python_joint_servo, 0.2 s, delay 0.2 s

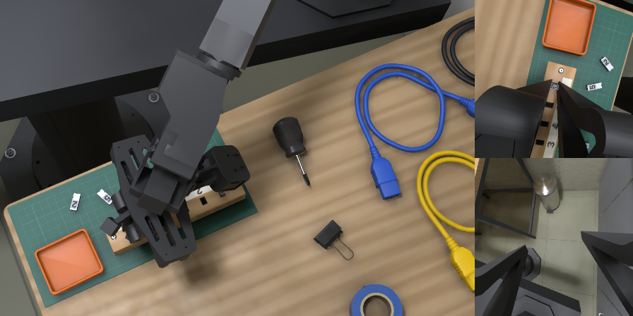R joints -30 -28 128 32 66 113, 334 -512 192, 47 29 -83, 48 -88 -4, 66. L joints 43 26 90 16 49 134, 406 93 39, 5 -33 -94, -98 -18 1, 7. Camera 651 144 944, -32 10 -94, 25 97 2
right.servo_j([-0.519, -0.495, 2.236, 0.561, 1.159, 1.969])
right.gripper.move(0.066)
left.servo_j([0.744, 0.460, 1.564, 0.281, 0.863, 2.346])
left.gripper.move(0.007)

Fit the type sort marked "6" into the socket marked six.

left.servo_j([0.741, 0.461, 1.573, 0.295, 0.848, 2.336])
left.gripper.move(0.000)
